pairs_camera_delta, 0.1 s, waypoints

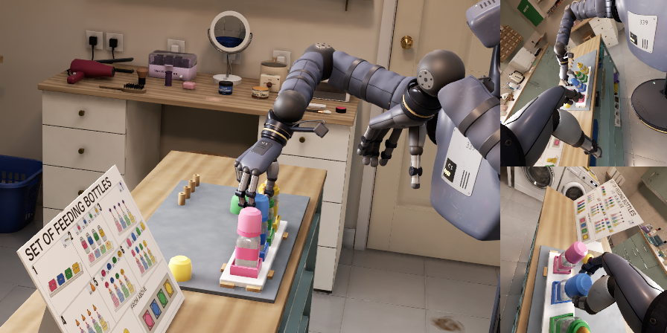R 17 78 1789, -8 95 32, -64 20 -74, 40, tips 15 18 124, 23 73 125, 6 73 125, -10 43 56, -22 42 51. L 254 7 1438, -8 95 32, 36 32 -88, 96, tips 15 12 123, 21 -106 124, 4 -106 125, -13 -107 122, -28 -104 102. Camera 784, 7 -95 -32

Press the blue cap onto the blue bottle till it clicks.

R: position x=+1 y=-8 z=-3 rotation rx=+0.1 ry=+0.1 rz=-0.2 grip=-15 thumb thumb_x=+3 thumb_y=+29 thumb_z=-7 index index_x=-1 index_y=-14 index_z=-3 middle middle_x=+0 middle_y=-14 middle_z=-4 ring ring_x=+0 ring_y=+0 ring_z=+0 little little_x=+0 little_y=+0 little_z=+0 | L: position x=-1 y=+0 z=-1 rotation rx=-0.1 ry=-0.4 rz=-0.4
